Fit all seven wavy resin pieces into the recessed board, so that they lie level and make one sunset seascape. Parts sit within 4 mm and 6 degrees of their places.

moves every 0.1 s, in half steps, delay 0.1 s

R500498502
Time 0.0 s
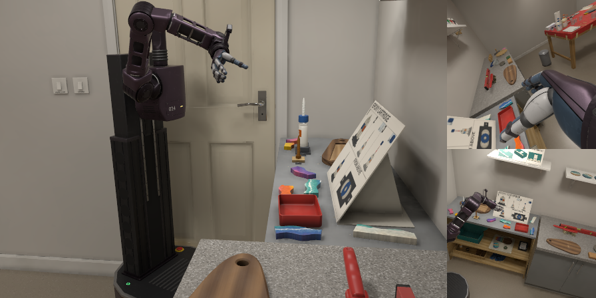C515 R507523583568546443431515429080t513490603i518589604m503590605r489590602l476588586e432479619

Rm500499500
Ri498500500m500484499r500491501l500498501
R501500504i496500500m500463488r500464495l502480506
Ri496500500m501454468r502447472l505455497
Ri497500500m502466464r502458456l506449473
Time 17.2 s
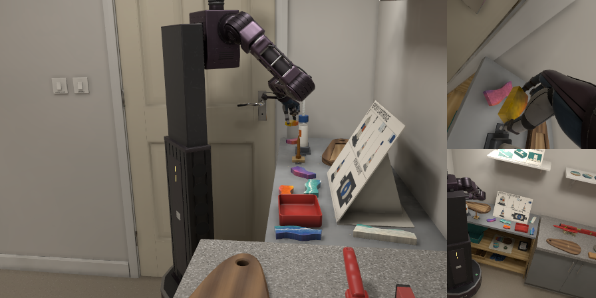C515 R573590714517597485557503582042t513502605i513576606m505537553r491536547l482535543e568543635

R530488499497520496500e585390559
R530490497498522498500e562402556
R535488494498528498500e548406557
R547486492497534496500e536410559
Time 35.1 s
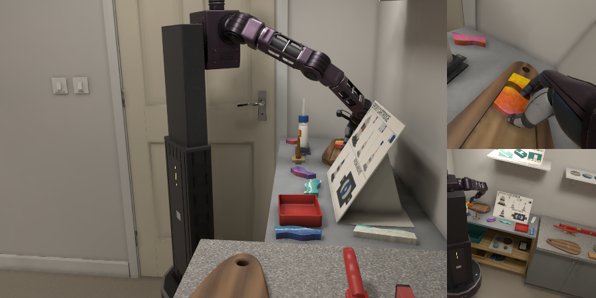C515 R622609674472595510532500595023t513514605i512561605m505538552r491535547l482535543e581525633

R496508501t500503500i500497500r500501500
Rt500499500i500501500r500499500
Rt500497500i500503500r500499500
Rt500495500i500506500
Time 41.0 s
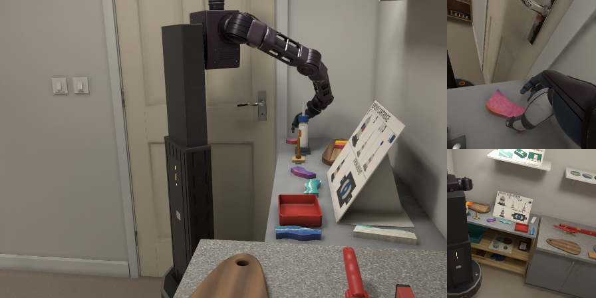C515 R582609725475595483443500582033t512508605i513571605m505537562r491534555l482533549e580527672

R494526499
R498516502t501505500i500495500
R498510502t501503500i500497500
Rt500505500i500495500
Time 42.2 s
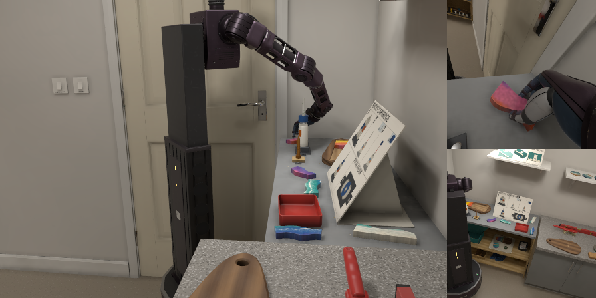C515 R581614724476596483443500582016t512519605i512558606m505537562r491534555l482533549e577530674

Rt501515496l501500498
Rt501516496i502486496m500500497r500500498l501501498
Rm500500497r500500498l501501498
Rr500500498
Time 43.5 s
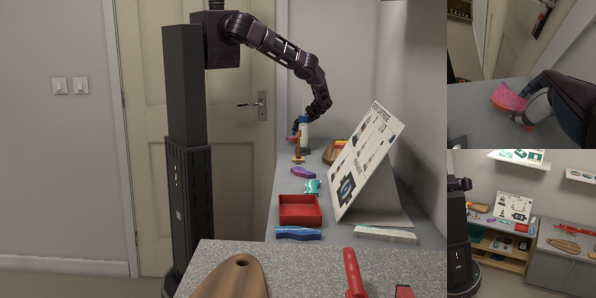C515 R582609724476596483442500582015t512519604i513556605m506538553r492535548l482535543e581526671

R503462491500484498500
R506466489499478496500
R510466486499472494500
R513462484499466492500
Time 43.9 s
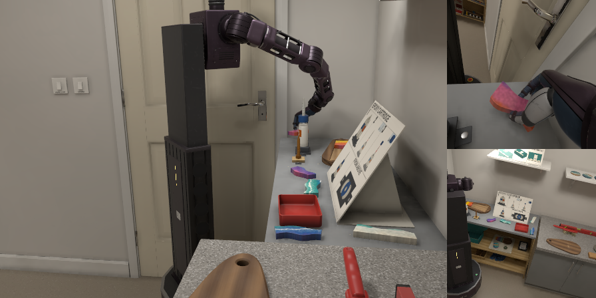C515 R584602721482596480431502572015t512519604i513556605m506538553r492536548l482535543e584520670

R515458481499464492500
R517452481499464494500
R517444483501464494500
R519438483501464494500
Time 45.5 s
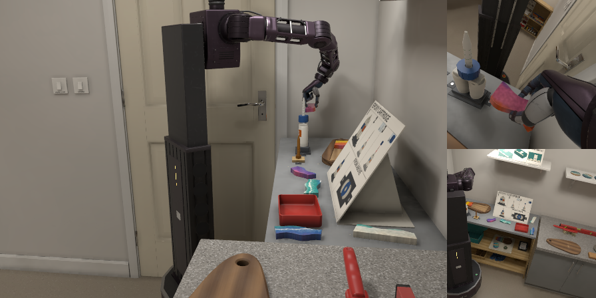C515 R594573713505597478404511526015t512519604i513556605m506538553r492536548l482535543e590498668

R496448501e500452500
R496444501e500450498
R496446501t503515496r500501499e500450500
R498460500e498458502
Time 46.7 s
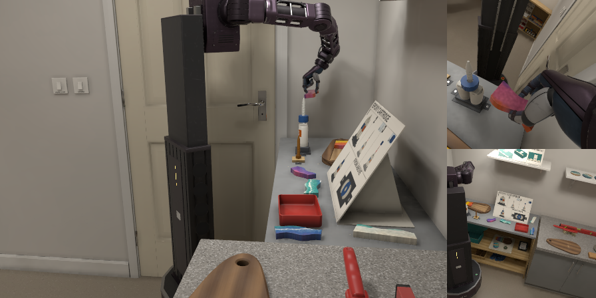C515 R594559713505597478404511526015t514519605i513556605m506538553r492536547l482535543e590482668

R510530439499472496500
R512536441499468496500
R515542445499464496500
R516544451498462498500
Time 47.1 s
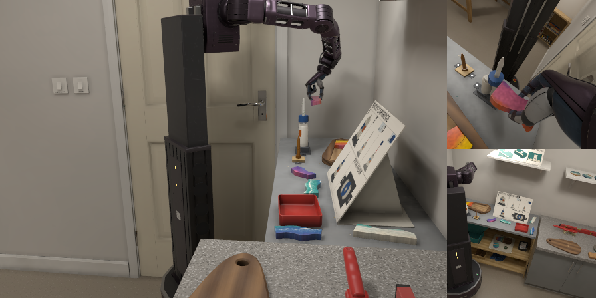C515 R597566700512597479401513505015t513519605i513556605m506538553r492536547l482535543e591483663

R517542457498462498500
R516540463498460498500t500515496
R516538465498462500500
R517536467496462501500
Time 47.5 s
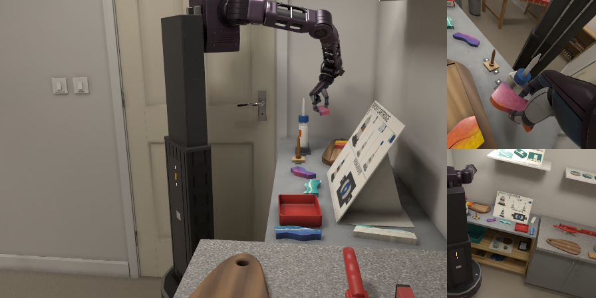C515 R601575692518597483404514477015t513519604i513556605m506538553r492536547l482535543e590488663

R517532469496462501500
R515530471496462501500
R515528471496462501500
R516524473496462501500
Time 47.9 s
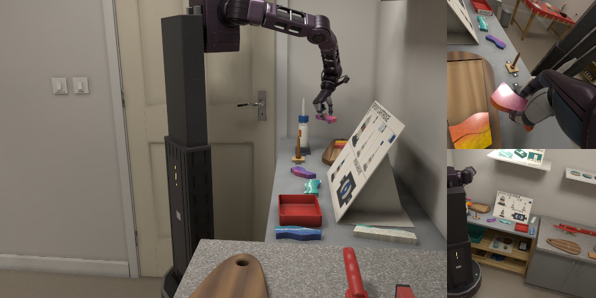C515 R606583684521597486415511448015t513520604i513557605m506538553r492536547l482535543e589494665

R516522475496462501500
R516522475496462499500
R516520473496462499500
R516518473494462501500
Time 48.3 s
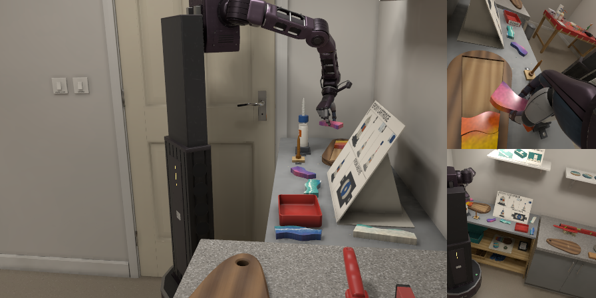C515 R610588678524596490433509426015t513520604i513557605m506538553r492536547l482535543e588496665

R516518473494462501500
R516518473494462499500
R516516475494462499500
R518516475496462499500
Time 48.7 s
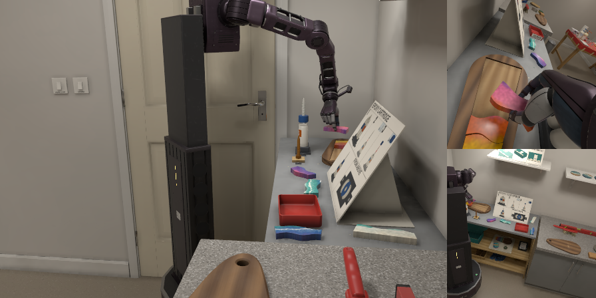C515 R614592673526596493456505410015t513520604i513557605m506538553r492536547l482535543e587498665

R516516475496462499500e499512484
R516516473494462499500e496514478
R514518475494466499500e494518479
R513518480495470497500e496520476
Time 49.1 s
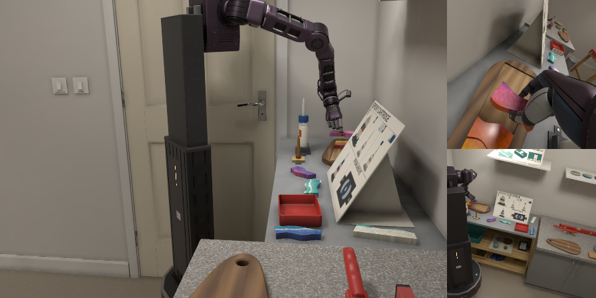C515 R618596667528596496481502402015t513520604i513557605m506538553r492536547l482535543e587501661

R509520484497476496500e494522479
R506520489498482498500
R501514494498490498500
hold
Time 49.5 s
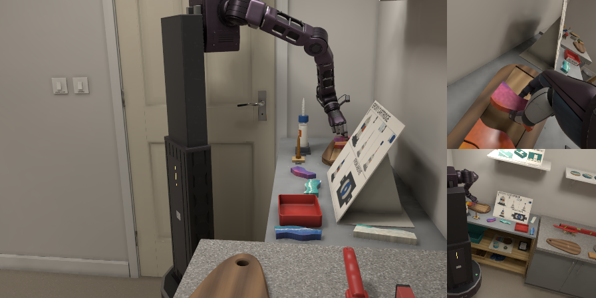C515 R620600664529596498494500400015t513520604i513557605m506538553r492536547l482535543e586504658

hold
R498498500
R498502500
R498518500e490522500
R496534501e478542504
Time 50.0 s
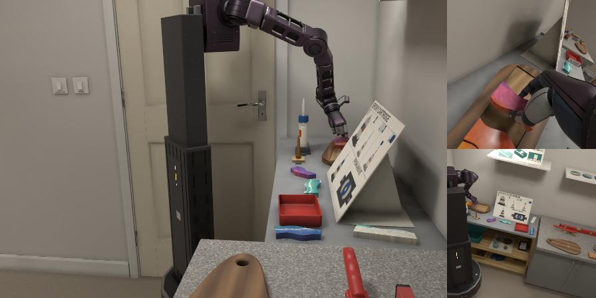C515 R620601664530596498495500400015t513520604i513557605m506538553r492536547l482535543e585505659

R496540501e475544508
R498534500
R498524500
R498516502t501511498i502489497
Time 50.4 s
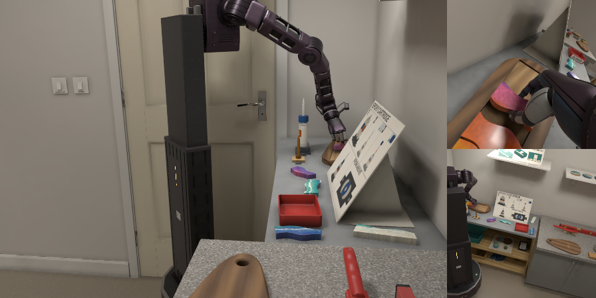C515 R620608664529596498495499400015t513520604i513557605m506538553r492536547l482535543e581513661

Rt500504499i500496499
Rt500499500i500501500
R498498500t500497500i500503500
Rt500495500i500505500
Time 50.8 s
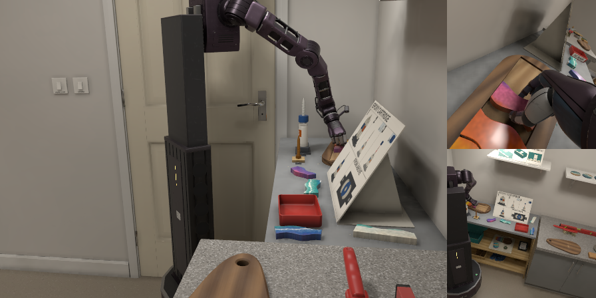C515 R620610665529596498495500400017t512518604i513558606m506538553r492536547l482535543e579516662

Rt500494500i500507500m500499504r500498503l500499503
Rt500497500i500505500m500498506r500499503
Rm500499506r500498506l500498505
R496498501502500500500t500501500m500500505r500500504l500500503
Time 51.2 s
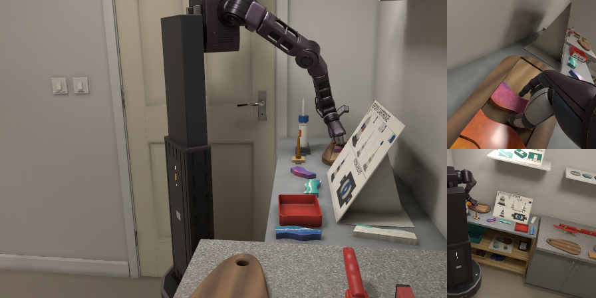C515 R620611664530596498495500400025t512513605i513565606m506537556r492535549l482534545e579516662

R498496498510500500500m500500504l500500502e507492468
R498494498520500499500r500500502l500500501
R499492496526500498500
R498492498528500499500l501500501
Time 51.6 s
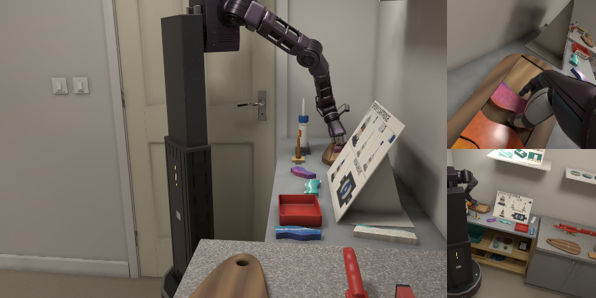C515 R620610664530595507495509401024t512514605i513565606m506536562r492534554l481533548e582513654

R498492498528500499500r500499501l501499502
R498492500526500500500l500500501
R499494508516500499500l500500501
R501498516
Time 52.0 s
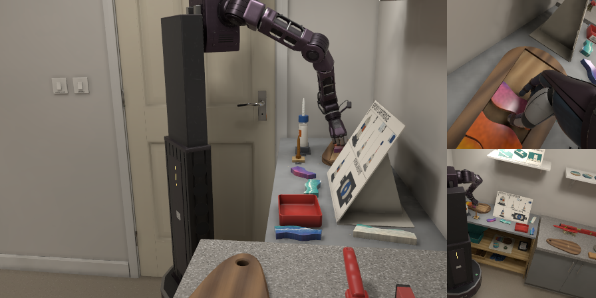C515 R620608665531592525495528404024t512514605i513565606m506536562r492534555l482533550e583509646

R502498522
R501500520i500499500
R501500518
R500500514
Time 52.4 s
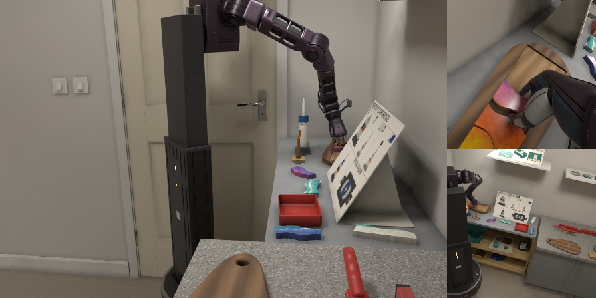C515 R621608669531592526495529404024t512514605i513565606m506536562r492533555l482533550e583510649

R500498510
R497498507
hold
R498498502
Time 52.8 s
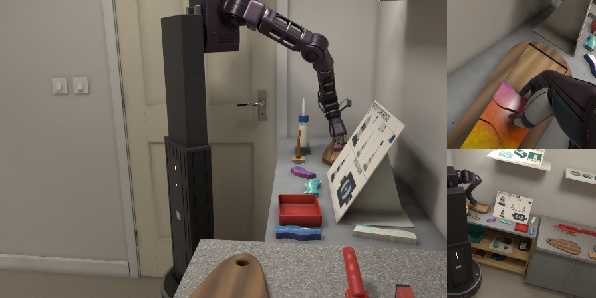C515 R621608670531592526495529404024t512514605i513565606m506536562r492533555l482533550e583510650

hold
hold
R497496496
R497490494
R497476494
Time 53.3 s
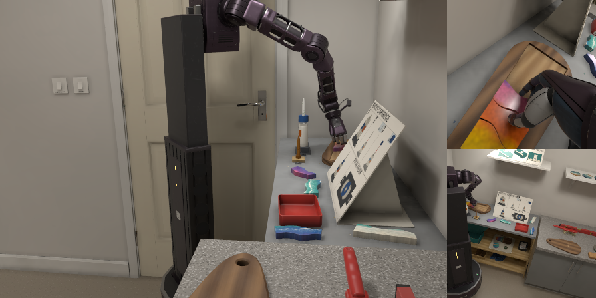C515 R621608670531592526495529404024t512514605i513564606m506536562r492533555l482533550e583509649

R495464497t500495500i500506500
R490462491500506502500t500488500i500512500
R483468483498512502500
R473480472497520505500
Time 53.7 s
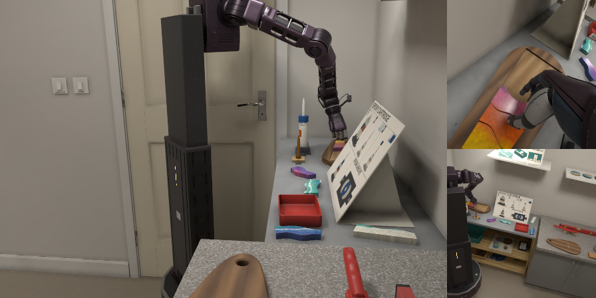C515 R620602669531592525494529404032t512509605i513570606m506536562r492533555l482533550e585505645

R465490461495526507500
R457498449495530509500
R448502442493534509500
R443504437494536511500
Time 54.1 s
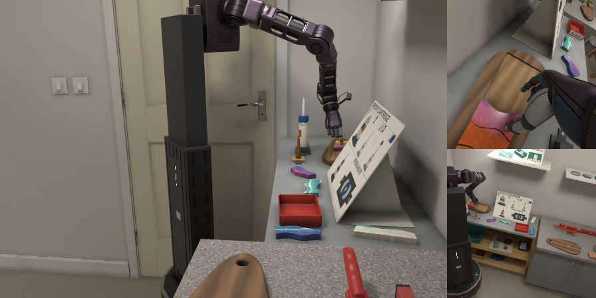C515 R612600659530594516473525407042t512502605i513576606m506536562r492533555l482533550e585502637

R440504435496536513500
R440504431496536513500
R437502430496536513500
R438500431496536513500
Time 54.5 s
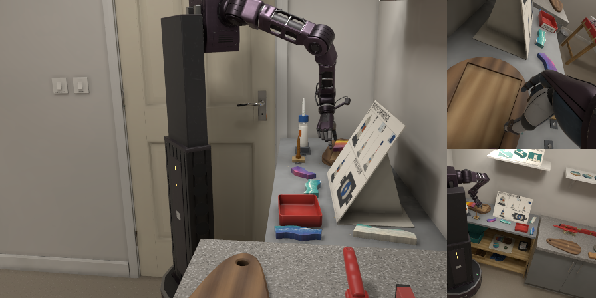C515 R602601646526596507451519415042t512502605i513576606m506536562r492533555l482533550e582502629

R438498431498536513500
R435496430498536514500
R435494430500534514500
R438490431500536514500
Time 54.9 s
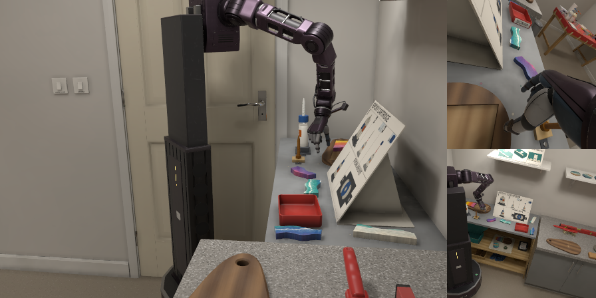C515 R587601630516599499427512433042t512502605i513576606m506536562r492533555l482533550e576500615

R438488433502536514500
R440486435502536514500
R443486437502534512500
R450490446504532510500
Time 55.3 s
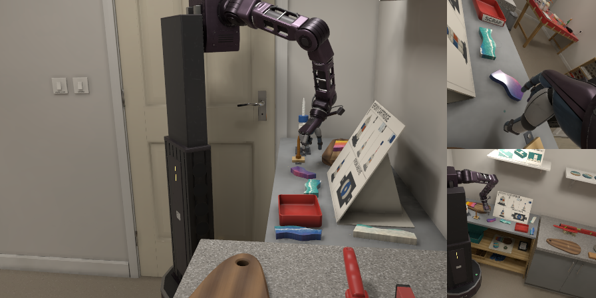C515 R575599617508600498413506452042t512502605i513576606m506536562r492533555l482533550e571497606

R455494453503528508500
R468504467503522506500
R478512477503516506500
R490510490
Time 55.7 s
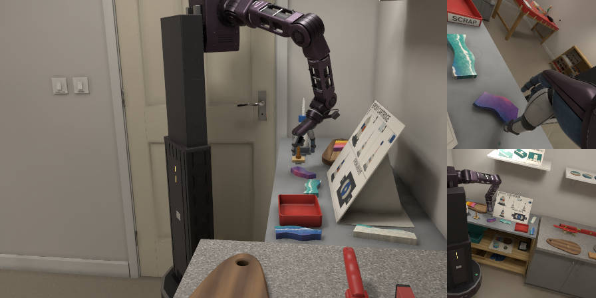C515 R566598607502600499404502471042t512502605i513576606m506536562r492533555l482533550e566494599

hold
hold
R498500502
hold
R498514502498502500500
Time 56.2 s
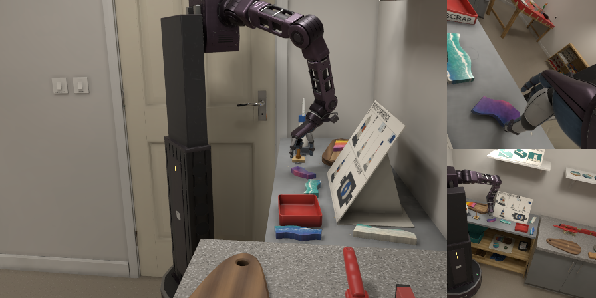C515 R564599605500600500404500474042t512502605i513576606m506536562r492533555l482533550e565495599

R498538502
R498554502
R498556502
R498544502
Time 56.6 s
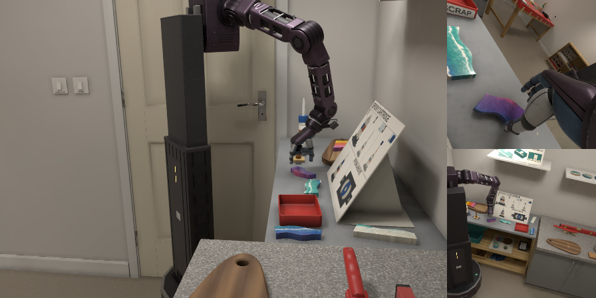C515 R564608605500600500403500475042t512502605i513576606m506536562r492533555l482533550e567503605

R498530502
R498518502t500503500i500498500
R498512500t500508500i500493500m500500499r500501499l500500499
R500506502t500502500i500499500m500501500r500501500l500499500
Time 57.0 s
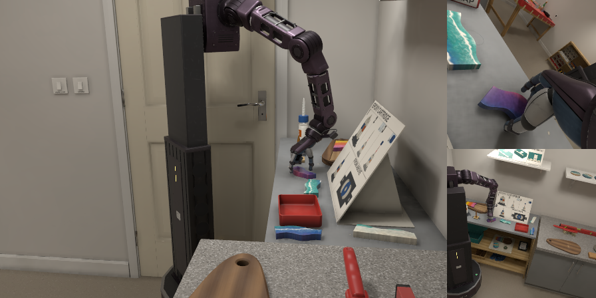C515 R564614605500600500403500475040t512503605i513575606m506536562r492533555l482533550e566508607

Rt500507500i500494500m500500499r500500499l500500499
Rt500498500i500502500m500500501r500500501l501500500
Rt500503500i500496500
Rt500510500i500490500l500500501
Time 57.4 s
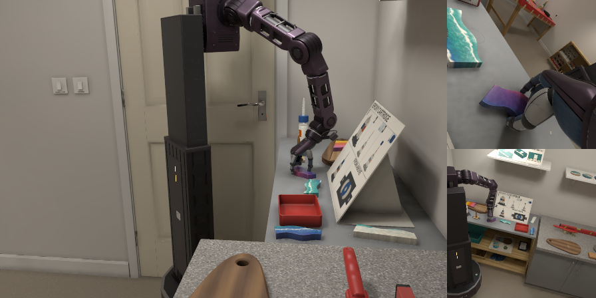C515 R564615605500600500403500475034t512508605i513571606m506536562r492534555l482533550e566508608

hold
Rt500511500i500492500
Rt500501499i500496499
Rt501506499i501490498m500500498r500500498l500500498
Rt501511498i502485497m500500497l501500498
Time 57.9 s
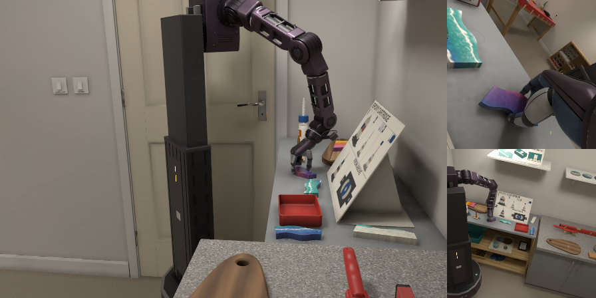C515 R564615605500600500403500475024t512513605i512564606m506536562r492534555l482533550e566508608

Rt501513498r500500497l501500498
Rt501516497i501486497m500500497l501500498
Rr500500498
Rm500500497r500500498l500500498
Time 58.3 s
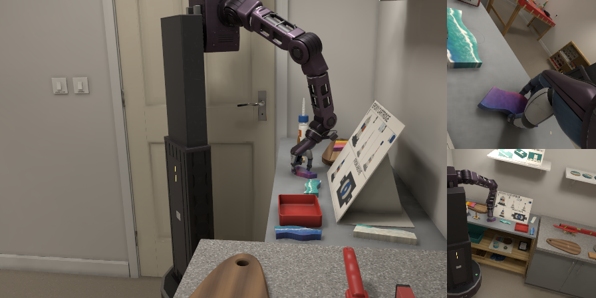C515 R564615605500600500403500475023t512514605i513562605m506536559r492534553l483533548e566508608

Rt501514497i502486497r500500498l500500498
hold
Rm500500497r499500498l500500498
hold
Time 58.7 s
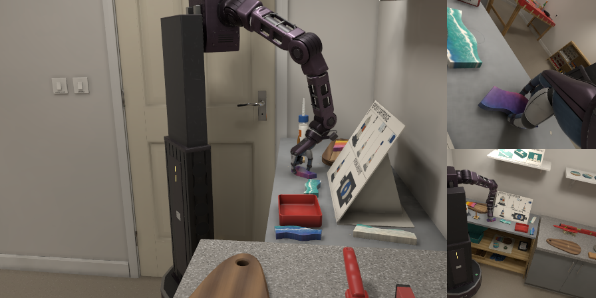C515 R564615605500600499403500475023t512514604i513562605m506536556r492534550l482533546e566508608

hold
R500498502t501515498m500501499r500501498l500501499
hold
hold
hold
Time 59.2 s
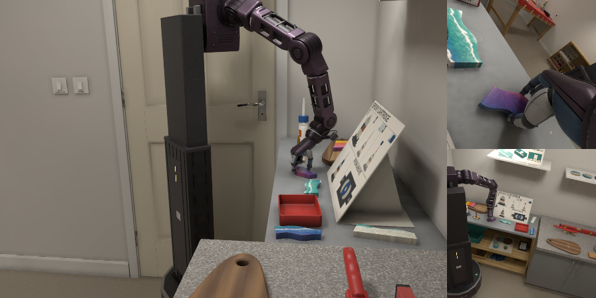C515 R564615605500600499403500475023t512514604i513562605m506537553r492535548l482534544e566508608

R498494502
R498490502
R498482500
R501472504500502500500
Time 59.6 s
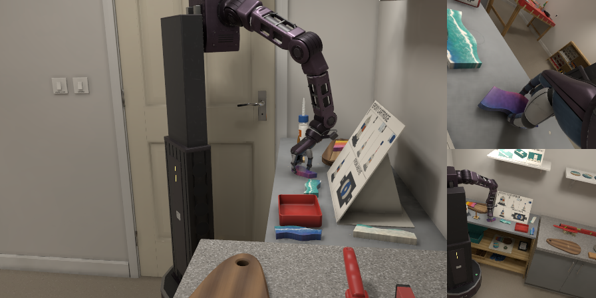C515 R564613605500600499403500474023t512514605i513562605m506537553r492535548l482534543e567507607

R506462511500506500500e506466485
R514454522500514500500e508462486
R524450536500522498500
R531452552500530498500
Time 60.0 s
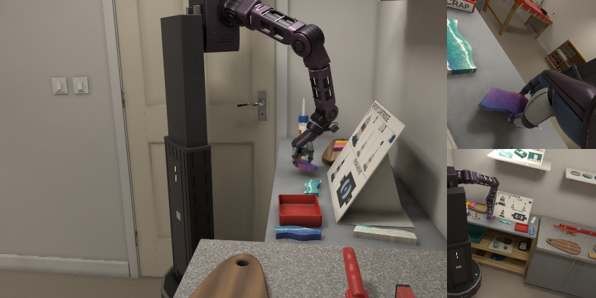C515 R566606607500600500402500479023t512514605i513562605m506537553r492535548l482534543e568501604

R535454561500534498500
R538456567500538498500
R536458569500538500500
R534458571502538500500
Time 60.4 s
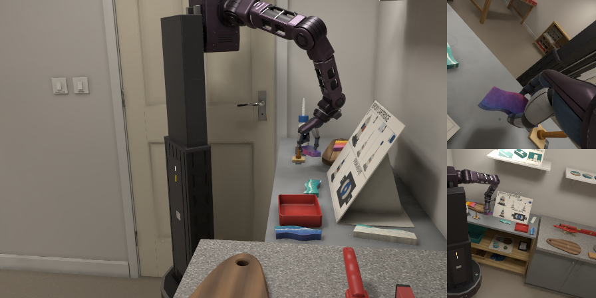C515 R574596621502600499400502506023t512514605i513562605m506537553r492535548l482534543e569495603

R533460574500538498500
R531460574500538498500
R528458578500538498500
R524458579500538498500
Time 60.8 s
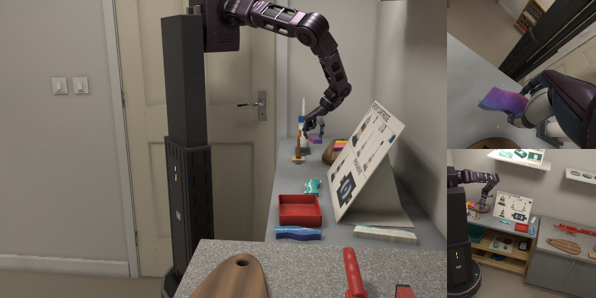C515 R581589634502600498405503530023t512514605i513562605m506537553r492535548l482534543e571493604

R520458580500536498500
R515458577500534498500
R510462569500530498500
R503468556500524500500
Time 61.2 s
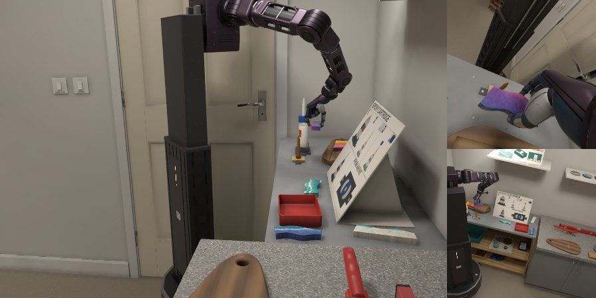C515 R586579652503600496417505556023t512514605i513562605m506537553r492535548l482534543e573490606

R501480532
R498492513500504500500
hold
R498500500
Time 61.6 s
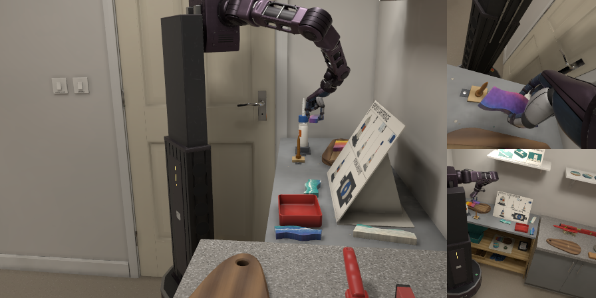C515 R586576657503600496422505563023t512514605i513562605m506537553r492535548l482534543e574490606

hold
hold
B498497496
B492487483
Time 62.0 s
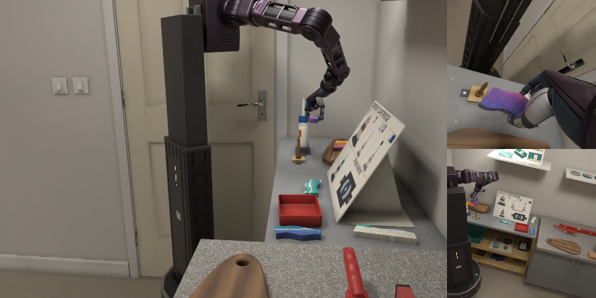C515 R586576657503600496422505563023t512514605i513562605m506537553r492535548l482534543e574490606

B484475465
B476464450
B471458441
B470456439
